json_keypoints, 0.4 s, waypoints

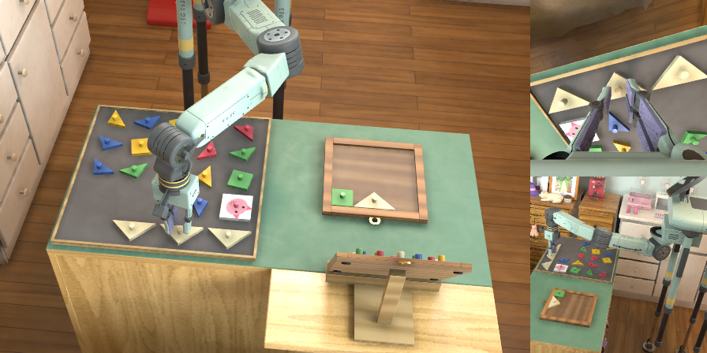R 847 -29 790, 0 0 -100, -25 -97 0, 24. Base. Camera 1782 208 2022, -66 -4 -75, -9 100 3
{"arm": {"points": [847.3, -29.0, 909.5, 852.8, -7.6, 789.5, 841.8, -50.1, 789.5]}, "base": [0.0, 0.0, 0.000]}

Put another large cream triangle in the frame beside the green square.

{"arm": {"points": [847.2, -26.9, 896.6, 849.9, -17.2, 776.6, 844.8, -36.5, 776.6]}, "base": [-0.1, 0.2, 0.000]}
